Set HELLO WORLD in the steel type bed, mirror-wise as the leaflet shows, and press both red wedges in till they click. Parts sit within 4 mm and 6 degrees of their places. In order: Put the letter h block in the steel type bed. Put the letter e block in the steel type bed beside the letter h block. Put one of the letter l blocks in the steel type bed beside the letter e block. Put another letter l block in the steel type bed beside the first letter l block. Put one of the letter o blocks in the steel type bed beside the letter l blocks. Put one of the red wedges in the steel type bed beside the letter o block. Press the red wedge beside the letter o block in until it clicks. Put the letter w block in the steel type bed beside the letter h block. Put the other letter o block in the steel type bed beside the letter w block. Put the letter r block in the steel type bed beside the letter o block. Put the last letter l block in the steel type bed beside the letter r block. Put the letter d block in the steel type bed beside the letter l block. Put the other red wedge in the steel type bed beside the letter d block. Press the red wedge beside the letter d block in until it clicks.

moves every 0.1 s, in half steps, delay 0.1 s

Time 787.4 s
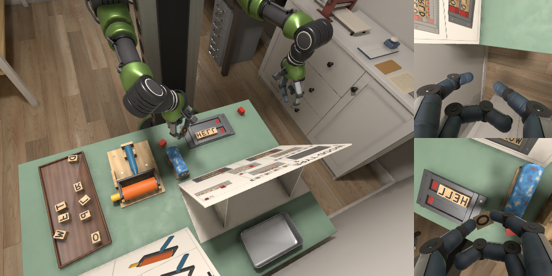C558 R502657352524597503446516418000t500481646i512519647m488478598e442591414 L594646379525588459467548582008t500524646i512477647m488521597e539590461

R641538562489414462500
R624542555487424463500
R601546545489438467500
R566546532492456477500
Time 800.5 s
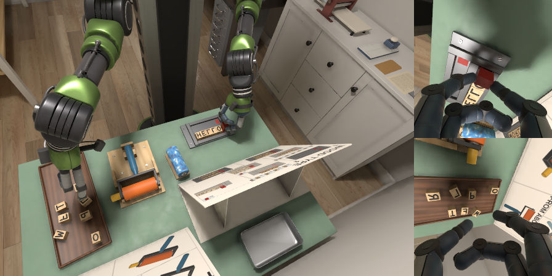C558 R433646292496586449563463432008t500476645i512523647m488478598e448592395 L537669366475597493565511425000t500519646i512482647m488521597e553590466

L494504501498500496500
L496508502
L497510500500500497500
L499510502
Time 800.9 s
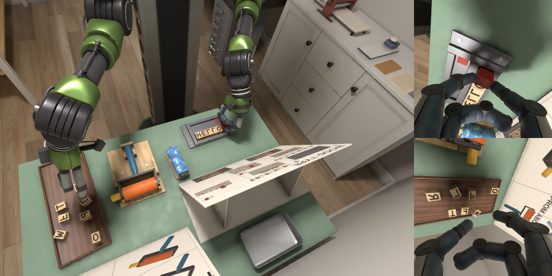C558 R433646293496586449563463432008t500476645i512523647m488478598e448592395 L536670366477597492565509425000t500519646i512482647m488521597e554590465

L499508502
hold
hold
L500500503
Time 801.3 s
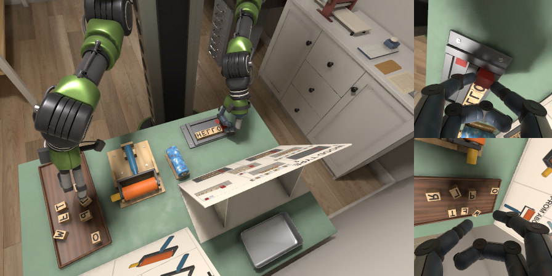C558 R433646292496586449563463432008t500476645i512523647m488478598e448592395 L536671366478597492565509425000t500519646i512482647m488521597e554590464

hold
hold
Lt500509500i500492500
Lt500512499i500491499
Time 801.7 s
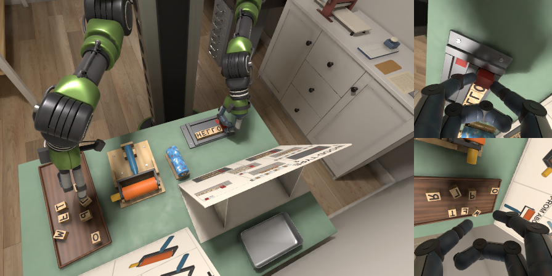C558 R433645293496586449563463432008t500476645i512523647m488478598e448592395 L536672366478597492565509425000t500519646i512482647m488521597e554590464

Lt500512499
Lt500503500i500497500
Lt500496501i500501501
Lt500494501i500503501
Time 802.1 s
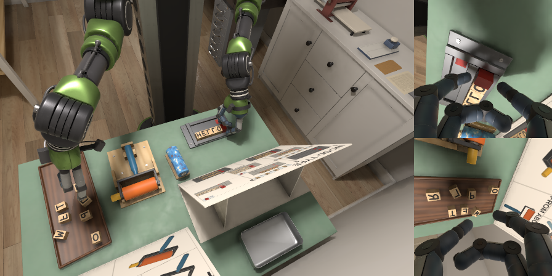C558 R433645293496586449563463432008t500476645i512523647m488478598e448592395 L536672366478597492565509425015t500530645i512474646m488521597e554590464

hold
hold
hold
hold
L500490503
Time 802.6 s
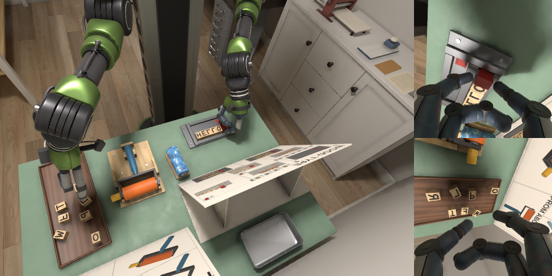C558 R433646293496586449563463432008t500476645i512523647m488478598e448592395 L536672366478597492565509425008t500525646i512477647m488521597e554590464

L500480500
L503474492
L504474481
L509482472
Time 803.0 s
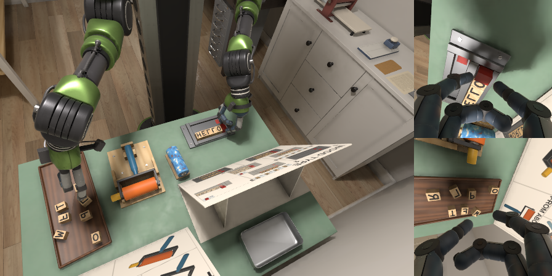C558 R433645293496586449563463432008t500476645i512523647m488478598e448592395 L536669365478597492565509425008t500524646i512477647m488521597e554590465

L509494467
L506506475
L504514485
L502518497
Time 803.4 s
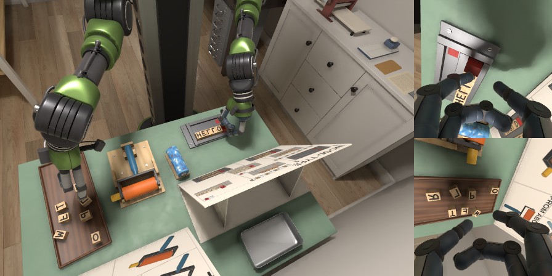C558 R433646292496586449563463432008t500476645i512523647m488478598e448592395 L538668360478597493565509425008t500524646i512477647m488521597e552591461

L500520500
L500520503
L500520503
L502518501i500500503
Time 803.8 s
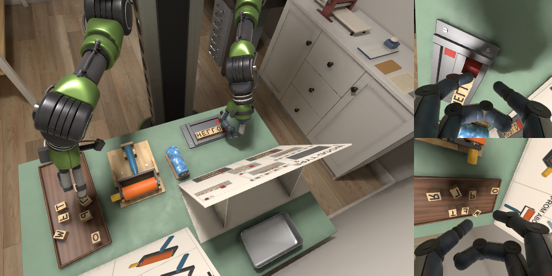C558 R433645293496586449563463432008t500476645i512523647m488478598e448592395 L538670360478597493565510425008t500524646i512477645m488521597e552591459

Li500503502
L502512501i500506502
L500506503i500507502
L500494503
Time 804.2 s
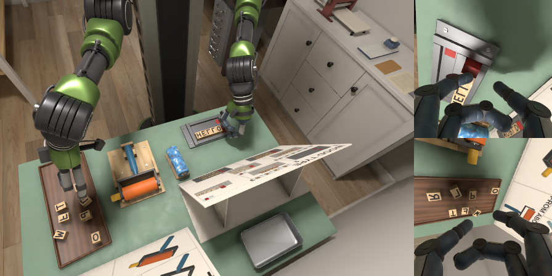C558 R433645293496586449563463432008t500476645i512523647m488478598e448592395 L538670360477597494565510425008t500524646i512477645m488521597e552591459

L500486503i500507502
L502482501i500505501
L502480501i500499500
L500484503i500495499
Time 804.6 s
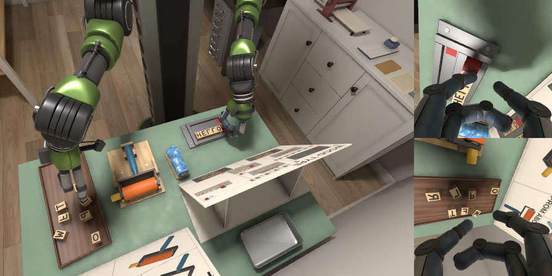C558 R433646292496586449563463432008t500476645i512523647m488478598e448592395 L538668360478597493565510425005t500524646i512483648m488521597e552591460

hold
hold
Li500498500
hold
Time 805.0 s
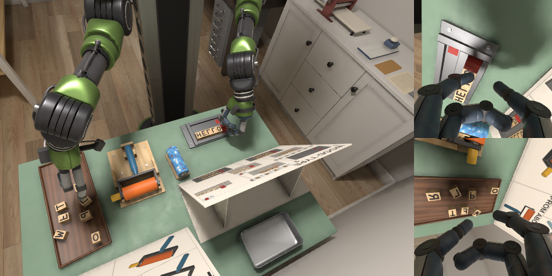C558 R433645293496586449563463432008t500476645i512523647m488478598e448592395 L538666360478597492565509425007t500524646i512478647m488521597e552591460

hold
R492494491500494503500 L499492502
R482492477501486508500 L500484503
R466494455502474514500 L508466503496500499500
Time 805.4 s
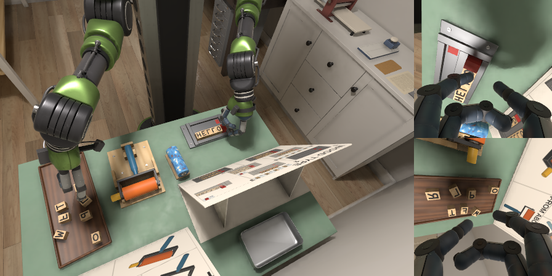C558 R433645292496586449565463433008t500476645i512523647m488478598e448592395 L538666360478597492565509425008t500524646i512478647m488521597e552591460

R456504438503464520500 L519450504490500497500
R449526427505458524500 L541432505480498493500
R449552427505458524500 L565420506470496487500
R455578439505464521500 L592416506462494481500
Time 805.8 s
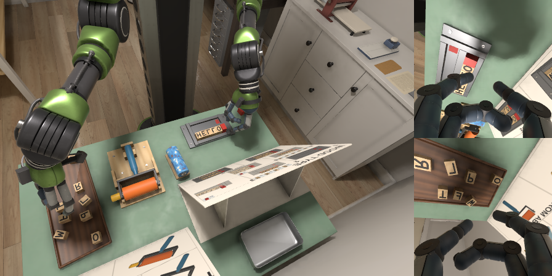C558 R427646283497587450578471445008t500476645i512523647m488478598e447591387 L541659360479597487566504425008t500524646i512478647m488521597e552590465

R466592455504472515500 L614422507459494475500
R477590471502482511500 L630436507463494470500
R486578482500488507500 L640454507471494469500
R492556491 L648472502482492467500
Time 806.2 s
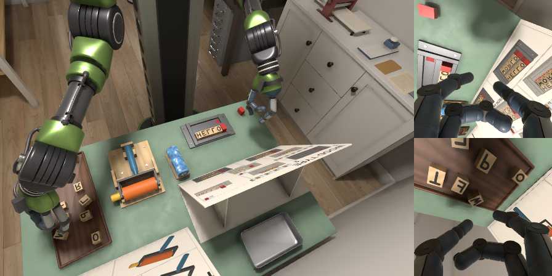C558 R420660274498588452589480459008t500476645i512523647m488478598e445589377 L558646360492594466567480428008t500524646i512477647m488521597e549586477

R498534496 L652486496491492468500
R500516500 L654498484499492472500
L650504472502494474500
L643510452504494478500
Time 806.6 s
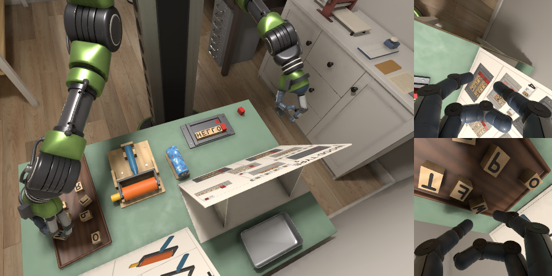C558 R419668272498588452591482462008t500476645i512523647m488478598e445588373 L583642359509591459565464433008t500524646i512477647m488521597e539586475

R500500503 L632514433503496480500
L616516421499496482500
L596514422498496483500
L570510435495498486500
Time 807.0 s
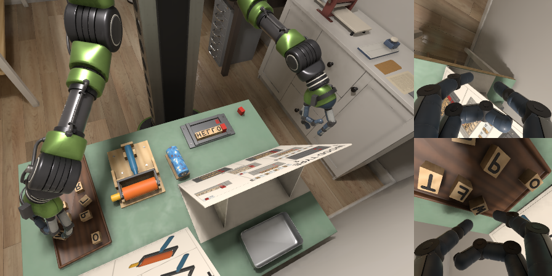C558 R419668272497588452591482462008t500476645i512523647m488478598e445588373 L608645347521590461561457434008t500524646i512477647m488521597e542591458

L546506455496498489500
L525504476
hold
hold
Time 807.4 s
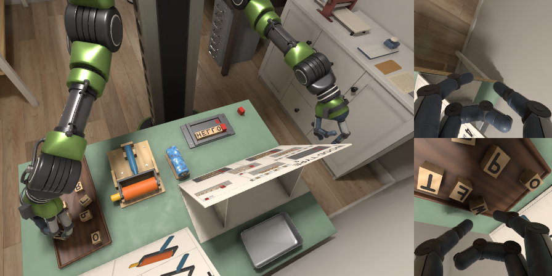C558 R419668272497588452591482462008t500476645i512523647m488478598e445588374 L615646340527588460560452436008t500524646i512477647m488521597e547592448

hold
hold
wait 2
R499502502
R499508502500498500500
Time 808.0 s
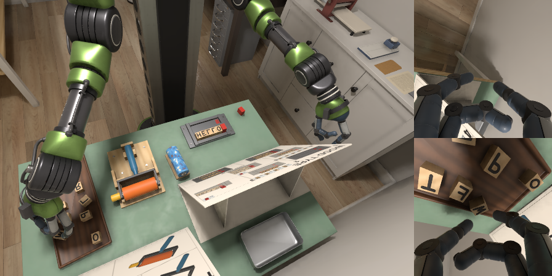C558 R419668272497588452591482462008t500476645i512523647m488478598e445588374 L616646339527587460560452436008t500524646i512477647m488521597e548592448

R499518502
R500524500
R500524503
R500520503
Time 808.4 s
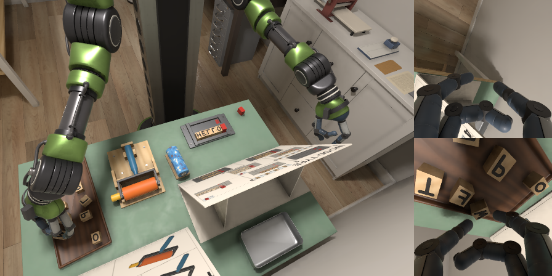C558 R419672272498588452591482463008t500476645i512523647m488478598e445587372 L616646340527587459560452436008t500524646i512477647m488521597e548592448

R500512503
L500498503
hold
hold
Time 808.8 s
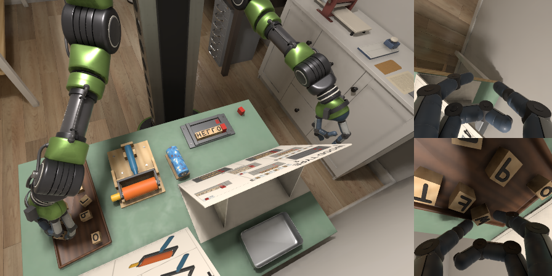C558 R419674272498588452591482463008t500476645i512523647m488478598e445587371 L616646340527587459560452436008t500524646i512477647m488521597e548592448

Rt500505500i500495500
hold
hold
hold
Rt500502500i500496499
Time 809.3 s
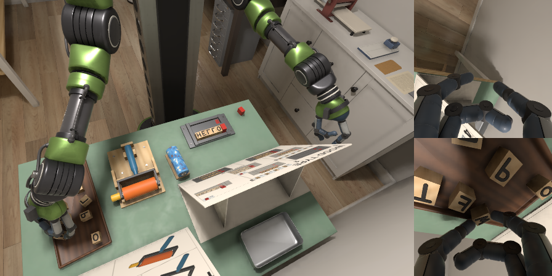C558 R419674272498588452591482463002t500480646i512520647m488478598e445587371 L616646340527587460560452436008t500524646i512477647m488521597e548592448

Rt500503500i500495499
Ri500494498
Rt500504499i500493498
Rt500504498i500492497
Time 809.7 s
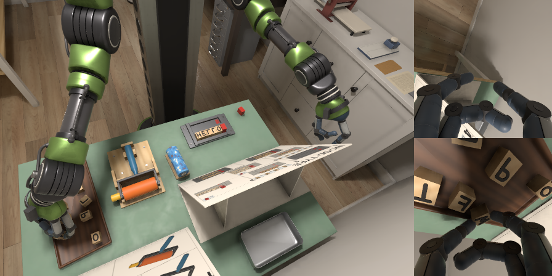C558 R419674272498588452591482463001t500481646i512519647m488478598e445587371 L616646340527587460560452436008t500524646i512477647m488521597e548592448

hold
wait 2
R500492503
R500482503
R504468508502498501500
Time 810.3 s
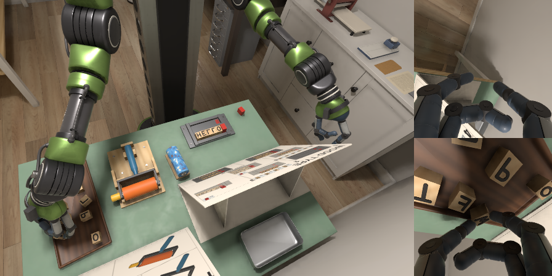C558 R419674272498588452591482463000t500481645i512518646m488478598e445587371 L616646339527587460560452436008t500524646i512477647m488521597e548592448

R512458514503494502500
R527448527504484505500
R542444544504474508500
R563446566505462514500
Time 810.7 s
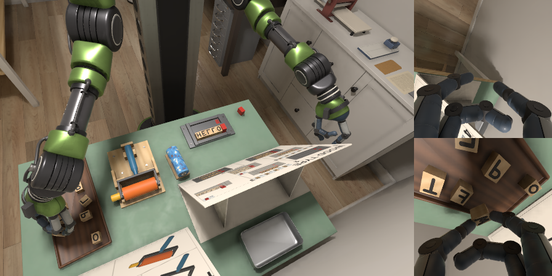C558 R420669273498588453592483464000t500481645i512518646m488478598e446588376 L616646339527587460560452436008t500524646i512477647m488521597e548592448

R580450584504452515500
R594456598502444517500
R603460606500438517500
R607466611498434519500
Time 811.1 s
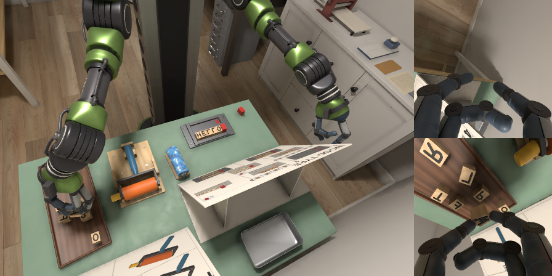C558 R431660284502589455598491485000t500481645i512518646m488478598e448592394 L616646340527587460560452436008t500524646i512477647m488521597e548592448

R608474613497432518500
R609484615496432515500
R610492617497430510500
R610496617500428507500
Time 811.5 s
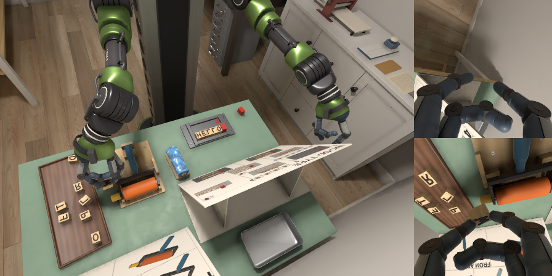C558 R451654304509590457596503527000t500481645i512518646m488478598e445591416 L616646340527587459560452436008t500524646i512477647m488521597e548592448

R610500617501426506500
R610500617502426504500
R610502617503426502500
R609506618507426500500
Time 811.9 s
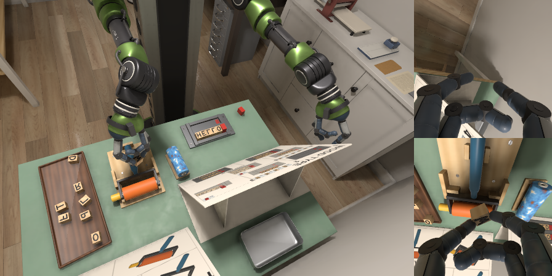C558 R470654324521591463577507563000t500481645i512518646m488478598e433586430 L616646340527587459560452436008t500524646i512477647m488521597e548592447

R609510615508424499500
R609518615514424495500
R608524613518424493500
R605532610518424489500
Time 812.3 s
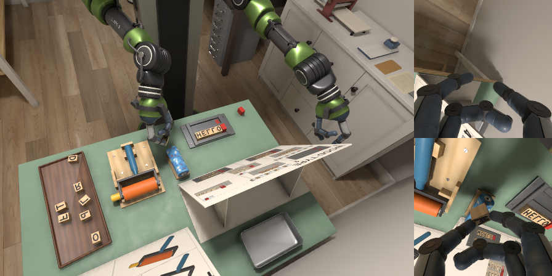C558 R486655341532592476549506587000t500481645i512518646m488478598e420583430 L616646340527587459560452436008t500524646i512477647m488521597e548592447

R600536607518426486500
R587542594515436484500
R568544576512448484500
R542544551508464486500
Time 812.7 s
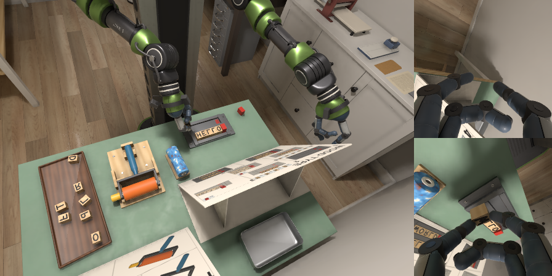C558 R505661361542591504504494600000t500481645i512518646m488478598e415583424 L616646340527587460560452436008t500524646i512477647m488521597e548592447

R520542530504478491500
R505534514504488495500
R499524504
R496514502501498498500
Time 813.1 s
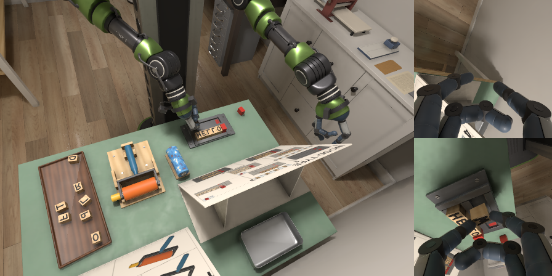C558 R510668368545588514487491599000t500481645i512518646m488478598e417584422 L616646340527587460560452436008t500524646i512477647m488521597e548592447

R499506502
hold
hold
hold
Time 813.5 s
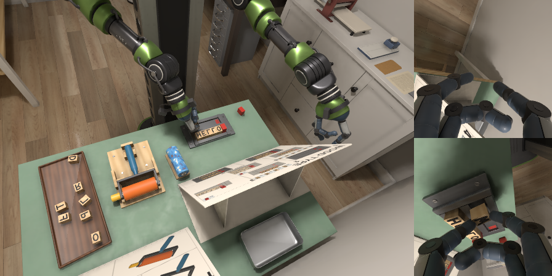C558 R510670368546588515486490599000t500481645i512518646m488478598e418584423 L616646340527587459560452436008t500524646i512477647m488521597e548592447

hold
hold
R497500500
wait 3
R499500502
R497502500500502500500
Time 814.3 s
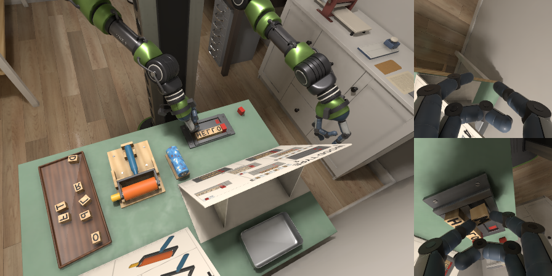C558 R510670368546588515486490599000t500481645i512518646m488478598e418584423 L616646340527587459560452436008t500524646i512477647m488521597e548592447

R497504500499506502500
R497508500
R496512502499504502500
R496512502
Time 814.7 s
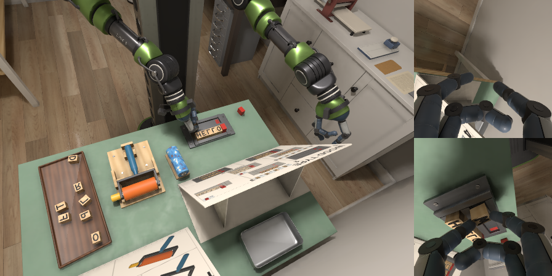C558 R510671368545588514489490599000t500481645i512518646m488478598e418584422 L616646340527587459560452436008t500524646i512477647m488521597e548592447

R494510501500502500500
hold
hold
hold
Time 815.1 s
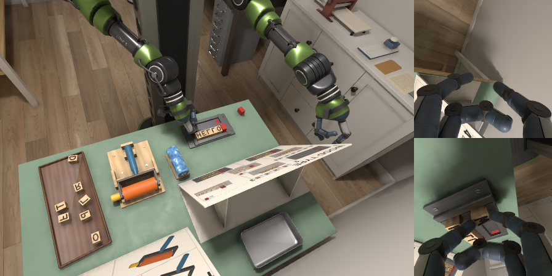C558 R509672368546588513490490599000t500481645i512518646m488478598e418585422 L616646340527587459560452436008t500524646i512477647m488521597e548592447

Rt500498500i500505500
Rt500497500i500509500
Rt500496500i500509499
Ri500506500
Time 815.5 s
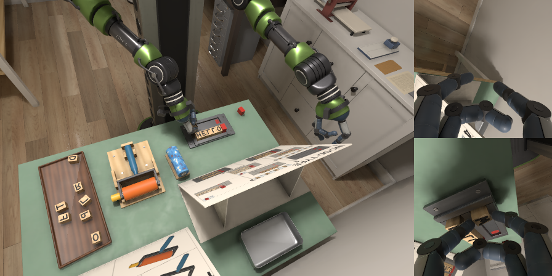C558 R509672368546588513490490599004t500479645i512521646m488478598e418585422 L616646340527587459560452436008t500524646i512477647m488521597e548592447

Rt500499500i500499500
Rt500501500
hold
Ri500498500
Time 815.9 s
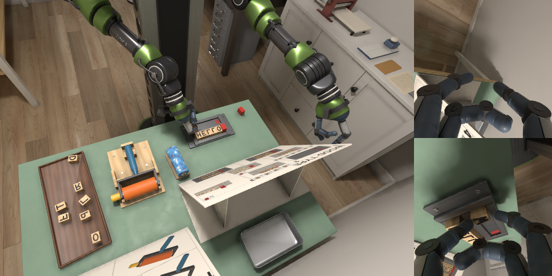C558 R509672368546588513490490599008t500477645i512524646m488478598e418585422 L616646340527587459560452436008t500524646i512477647m488521597e548592447

hold
hold
R500492500
R498484499
R493468492499500502500
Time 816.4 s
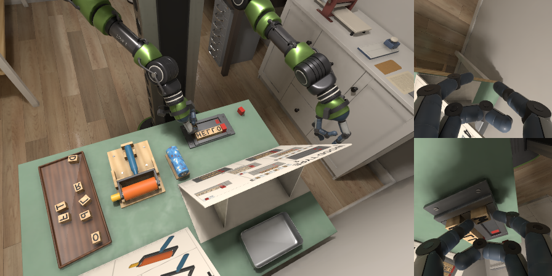C558 R509672367546588513489490599006t500478645i512523646m488478598e418585422 L616646340527587459560452436008t500524646i512477647m488521597e548592447

R484456481495500504500
R469444457488502506500
R454440434480504510500
R435442410469508512500
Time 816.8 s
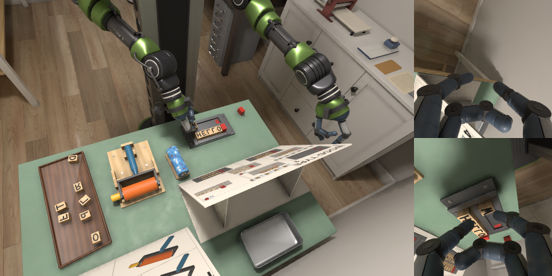C558 R506665363544589510490494599006t500478645i512523646m488478598e417584425 L616646340527587459560452436008t500524646i512477647m488521597e548592447

R423448393459510515500
R415460382452510517500
R413468376449512522500
R411482372452512531500
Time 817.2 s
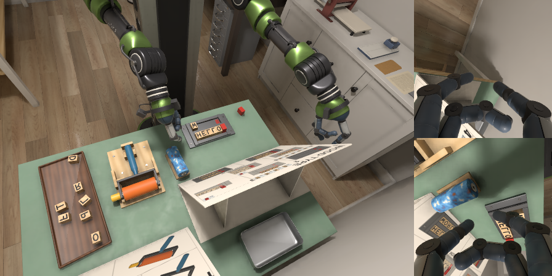C558 R494656344536592487495516599006t500478645i512523646m488478598e422582434 L616646340527587459560452436008t500524646i512477647m488521597e548592447

R412490370457512538500
R412496367468510546500
R411500364476510552500
R412504360488512556500
